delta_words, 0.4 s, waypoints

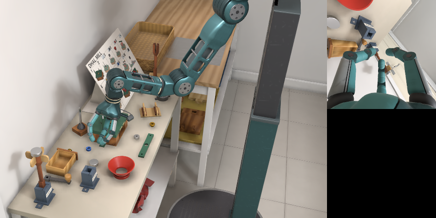R -207 1037 1235, -31 72 -63, -9 -68 -73, 27, tips 0 -24 152, 18 10 152, -18 10 152. Base. Camera 1229, 2 58 81, 100 -4 0

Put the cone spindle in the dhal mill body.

R left 53 up 15 away 78 tipaway 15 ccw 18 tipleft 6 close 27t500510496i490494494m510494494 B500500500
